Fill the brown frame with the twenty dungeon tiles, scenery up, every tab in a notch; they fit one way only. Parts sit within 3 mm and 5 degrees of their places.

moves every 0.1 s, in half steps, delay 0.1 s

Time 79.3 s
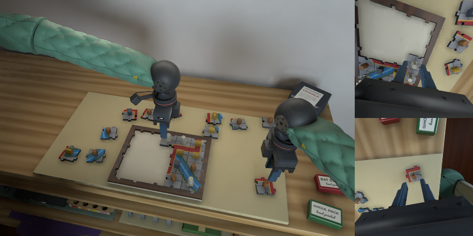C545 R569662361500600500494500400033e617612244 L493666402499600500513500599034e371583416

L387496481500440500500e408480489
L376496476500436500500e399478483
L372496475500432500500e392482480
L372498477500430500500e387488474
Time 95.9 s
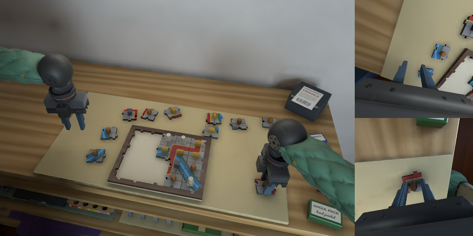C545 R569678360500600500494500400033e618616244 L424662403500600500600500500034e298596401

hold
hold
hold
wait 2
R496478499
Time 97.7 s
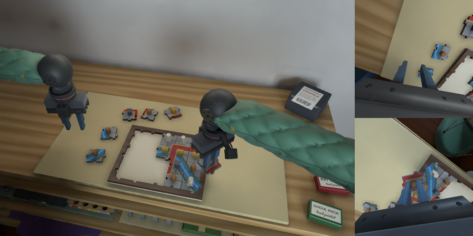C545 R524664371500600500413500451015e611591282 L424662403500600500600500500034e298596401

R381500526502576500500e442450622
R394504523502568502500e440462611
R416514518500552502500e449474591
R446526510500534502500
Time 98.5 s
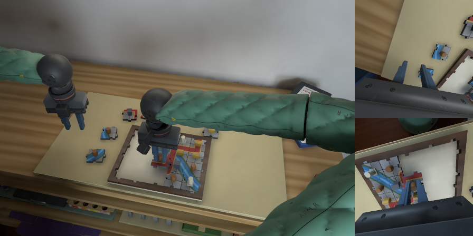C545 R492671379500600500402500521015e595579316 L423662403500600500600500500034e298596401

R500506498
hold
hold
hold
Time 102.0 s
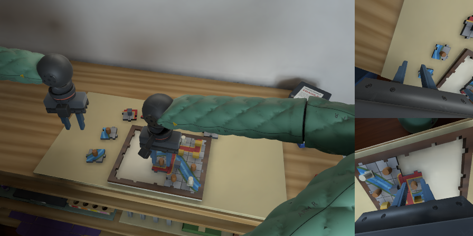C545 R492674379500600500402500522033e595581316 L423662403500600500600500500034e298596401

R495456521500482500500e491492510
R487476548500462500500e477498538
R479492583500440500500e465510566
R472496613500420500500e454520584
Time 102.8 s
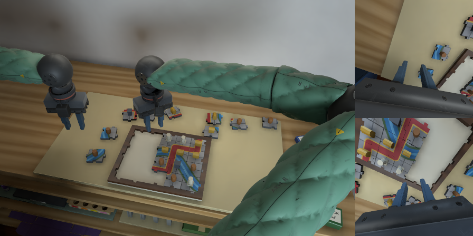C545 R485666411500600499417500444033e582582336 L423662403500600500600500500034e298596401

R477506601502424500500e445536572
R483512576502444500500
R493514541502468500500
R498508516502486500500
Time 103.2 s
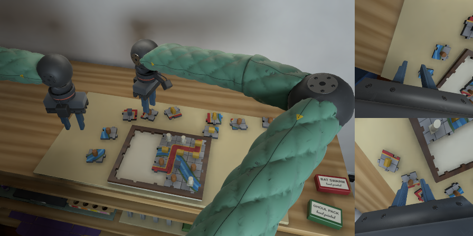C545 R480668434500600499460499408033e571588350 L423662403501600500600499500034e298596401

hold
hold
R500498498502500500500
hold
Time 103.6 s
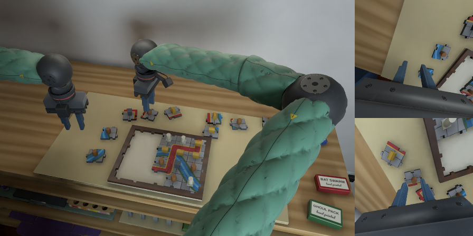C545 R479669436500600499466500406033e570590351 L423662403500600500600500500034e298596401

hold
R501508496
R501520496
R500530498
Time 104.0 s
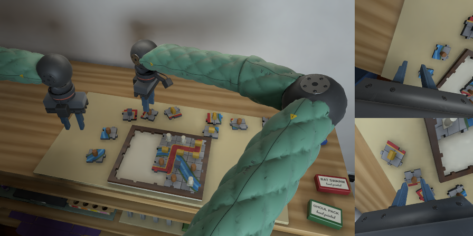C545 R479670436500600500466500406033e570590352 L423662403501600500600499500034e298596401

R500532498
R501524496
R503514497
hold
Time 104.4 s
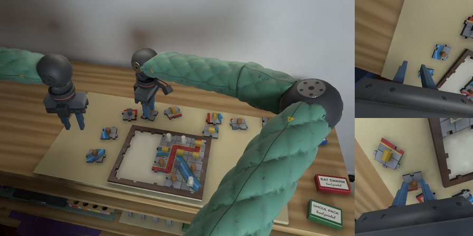C545 R479677436500600500466500406033e571594353 L423662403501600500600499500034e298596401

R500498498
R500496498500500500466
R500498498
hold
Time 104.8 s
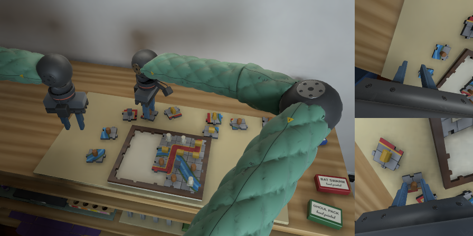C545 R479677436500600500466500406033e571594353 L423662403501600500600499500034e298596401

hold
hold
hold
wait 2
R500478498
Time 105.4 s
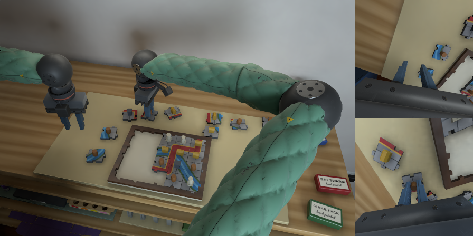C545 R479678436500600500466500406015e571594353 L423662403501600500600499500034e298596401

R501458496e494486501
R503440486500506500500e497474493
R505434470500516500500
R510450439500536500500
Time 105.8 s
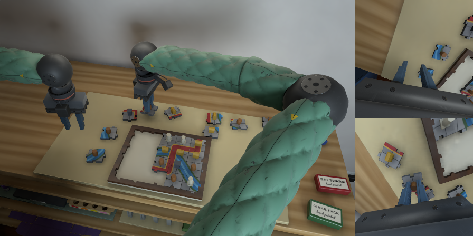C545 R479668434500600500463500407015e571590351 L423662403501600500600499500034e298596401

R517476405500554500500
R521492382500568500500e546478443
R521496369500576502500e548476435
R520498365498580502500e548480431
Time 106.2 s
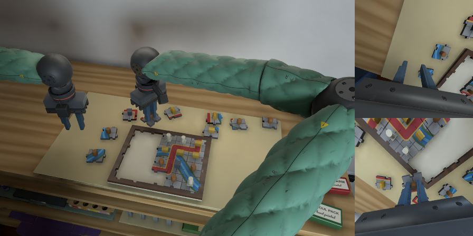C545 R483664413500600501427501432015e579583340 L423662403501600500600499500034e298596401

R520500365498580500500e548488431
R520498365498578500500e543488430
R522500368498578500500e541488429
R518506385498568500500e534496442
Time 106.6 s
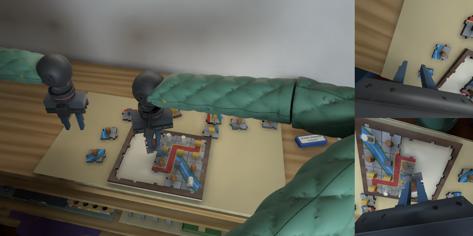C545 R487664384500600501401500485015e590578322 L423662403501600500600499500034e298596401

R513516409498552500500e526502459
R508526438498534500500
R505532470500518500500
R500530490
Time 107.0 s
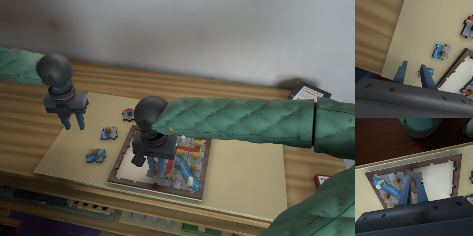C545 R489668367500600500402500519015e596577312 L423662403500600500600500500034e298596401

R501524496
R500514498
R498504498
hold
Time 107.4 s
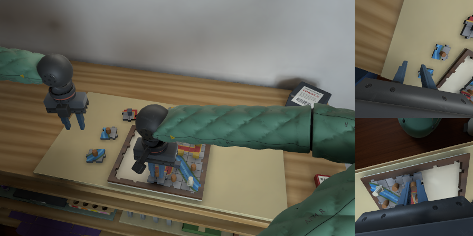C545 R490673367500600500402500521015e597580312 L423662403500600500600500500034e298596401

hold
hold
R500500500500500502500
hold
R498500500
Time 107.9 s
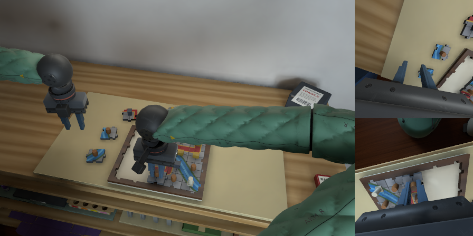C545 R489674367500600500402500521015e597580313 L423662403500600500600500500034e298596401

R496500499498498500500
R498500498498500500500
R501500496500504500500
R503500497500502500500
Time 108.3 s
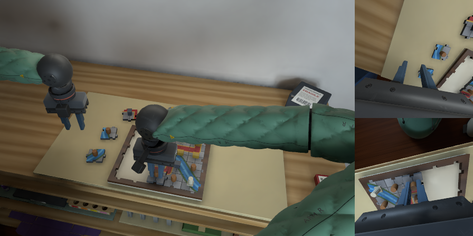C545 R489674367500600499402500521015e597581313 L423662403500600500600500500034e298596401

R502500498500496500500
R502502500500498500500
R500500500500504500500
R498502498
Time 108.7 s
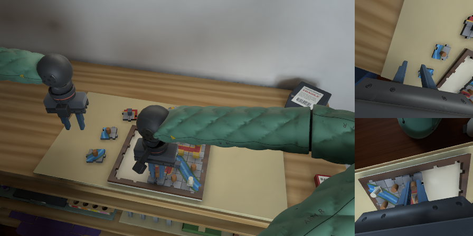C545 R490674367499600499402500521015e597581313 L423662403500600500600500500034e298596401

R498504498502498500500
R498506498
R498504498500500500500
R498502498e494496509
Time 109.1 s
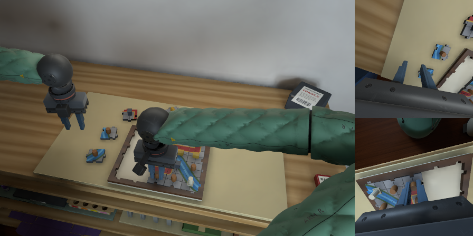C545 R489676367499600500402499521015e597582313 L423662403500600500600500500034e298596401

Re497498505
hold
hold
R500500498500500500510
R500500498500500500509
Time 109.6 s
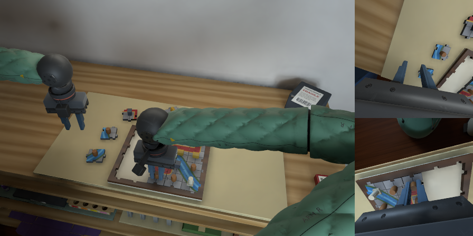C545 R489676367499600500402500521015e596581314 L423662403500600500600500500034e298596401

hold
R500498498
R500496498500500500509
R498484498
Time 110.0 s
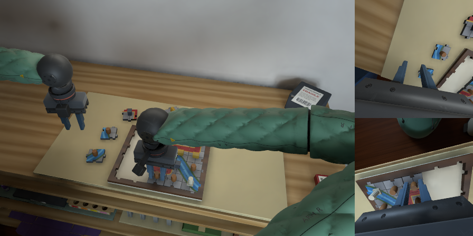C545 R490676367500600500402500521024e597581314 L423662403500600500600500500034e298596401

R498468498
R500454498
R505448503500496500500
R526462514500488500500e511498478
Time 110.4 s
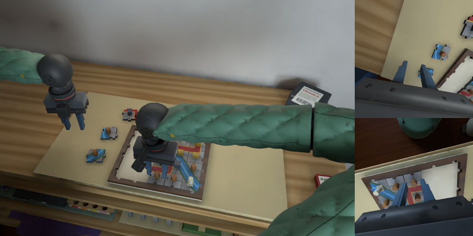C545 R490671367500600500402500521033e597579311 L423662403500600500600500500034e298596401

R551482530500476500500e521514470
R582494547500464500500e532532460
R605498561500454500500e534542457
R614498567500448500500e529538462
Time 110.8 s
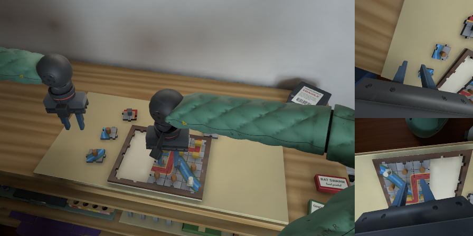C545 R500666373499600499400499504033e601581304 L423662403501600500600499500034e298596401

R616498567502446500500e522534468
R616498569502446498500 L498498498
R616498569500446498500
R616498569500446498500
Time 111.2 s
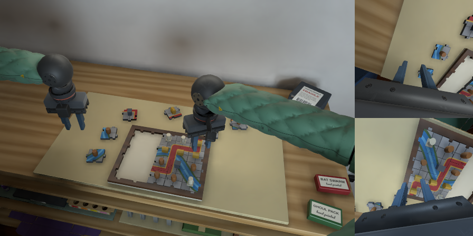C545 R526666388499600499407499464033e607589294 L424662403500600500600500500034e298596401

R616498569502446498500e503520505
R614496569502448498500e499514512
R615496571502446498500e497516522
R613498571502446498500e493512529
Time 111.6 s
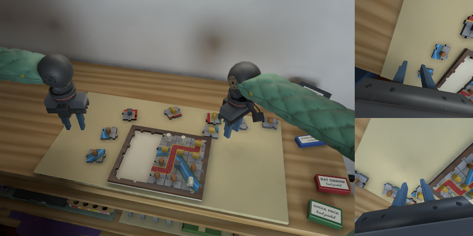C545 R551666404499600499428499430033e609594292 L424662403500600500600500500034e298596401

R612496568502448498500
R610498568500450498500
R599502561500454498500
R571508547502464498500
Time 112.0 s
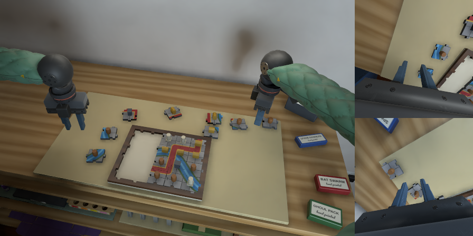C545 R577666419499600499461499408033e608596297 L424662403500600500600500500034e298596401

R549514529502476498500
R521508515502488498500
R505502505
R498498502
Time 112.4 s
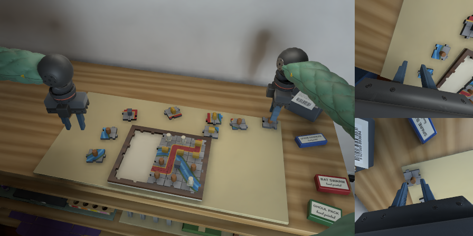C545 R589669426499600500479500402033e608599301 L424662403500600500600500500034e298596401

R498498500500500498500
hold
hold
hold
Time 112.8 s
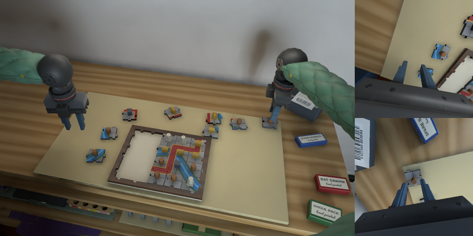C545 R589669426500600500480500402033e607599301 L424662403500600500600500500034e298596401

hold
R496494499
R494494499
hold
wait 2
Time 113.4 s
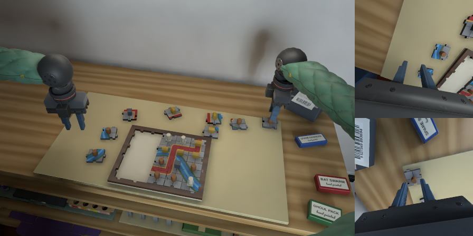C545 R588669426500600500480500402033e607599301 L424662403500600500600500500034e298596401

R498506498e494500519
R498518498
R498528500
R498532500
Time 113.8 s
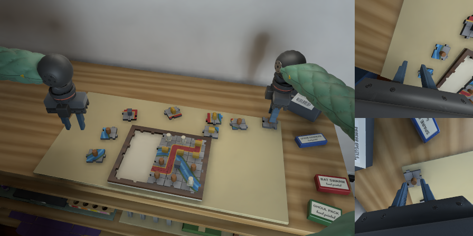C545 R588672426500600500480500402033e607599301 L424662403500600500600500500034e298596401

R498524498
R498512498
R497502497
hold
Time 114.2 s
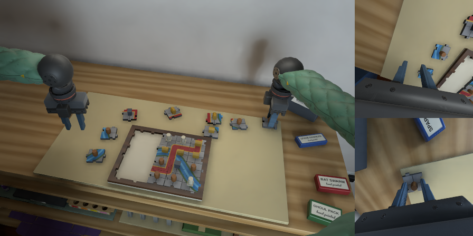C545 R589677426500600500480500402033e608601302 L424662403500600500600500500034e298596401

hold
R498496500500500500466
hold
hold
hold
